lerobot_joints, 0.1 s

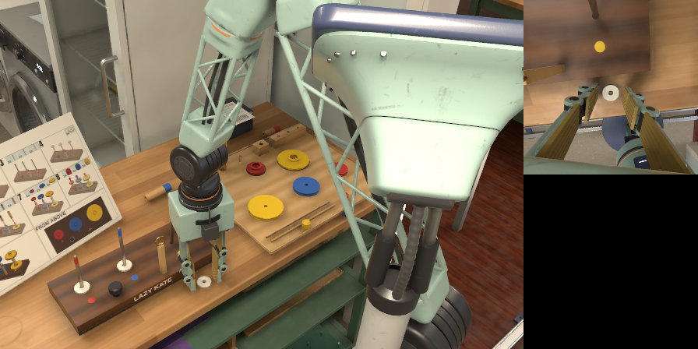R joints -14 24 139 -1 17 29, 500 119 26, 0 0 -100, -25 -97 0, 48. Torso joints 22. Base. Camera -236 603 1012, 59 -52 -62, -64 -77 4
{"j1.pos": -14.4, "j2.pos": 24.5, "j3.pos": 139.1, "j4.pos": -0.5, "j5.pos": 16.5, "j6.pos": 29.4, "grip.pos": 28, "t1.pos": 21.6, "forward.pos": 0.0, "left.pos": 0.0, "turn_left.pos": 0.0}

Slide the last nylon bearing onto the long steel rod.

{"j1.pos": -14.3, "j2.pos": 24.6, "j3.pos": 139.2, "j4.pos": -0.5, "j5.pos": 16.3, "j6.pos": 29.3, "grip.pos": 5, "t1.pos": 21.6, "forward.pos": 0.0, "left.pos": -0.1, "turn_left.pos": 0.0}
